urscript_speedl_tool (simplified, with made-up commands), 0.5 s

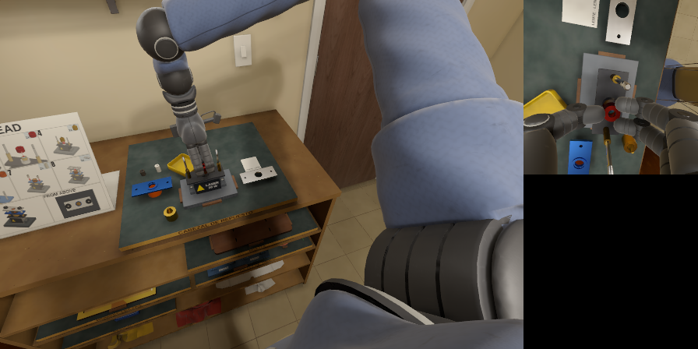R -177 471 507, 8 99 -8, 40 -11 -91, 12, tips 0 -19 159, 15 15 160, -15 15 160. Base. Camera 587, 0 70 71, 100 0 0

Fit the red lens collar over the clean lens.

speedl(in_tool([0.002, -0.001, 0.006, -0.04, -0.06, 0.61]), a=5)
rq_move(255)
set_thumb([0.000, -0.002, 0.002])
set_index([0.000, -0.002, -0.002])
set_middle([0.000, 0.000, 0.000])
set_base([0.000, 0.000, 0.000])
